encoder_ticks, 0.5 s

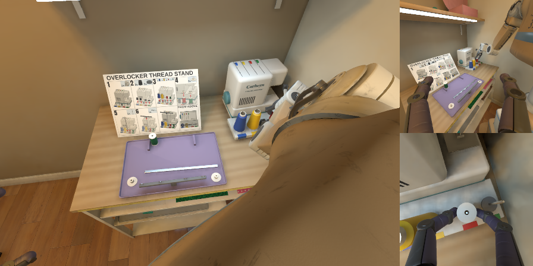R joints 18 18 82 75 7 -71 52, 203 -755 104, 26 -37 -89, -81 -58 1, 27, tips 0 -22 146, 0 22 146. L joints 27 44 -20 109 -62 29 134, 346 110 392, 1 -99 -14, -100 -1 -2, 126, tips 0 75 146, 0 -74 147. Torso joints 661. Base. Head -48 52. Camera 65 -57 724, 41 -46 -79, -74 -67 0
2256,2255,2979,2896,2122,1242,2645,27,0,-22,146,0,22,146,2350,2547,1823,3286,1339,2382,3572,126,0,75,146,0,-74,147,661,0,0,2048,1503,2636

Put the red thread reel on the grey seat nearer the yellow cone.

2246,2256,2989,2849,2085,1289,2675,30,0,-24,146,0,24,146,2349,2547,1822,3285,1340,2383,3570,126,0,75,146,0,-74,147,662,0,0,2048,1503,2636
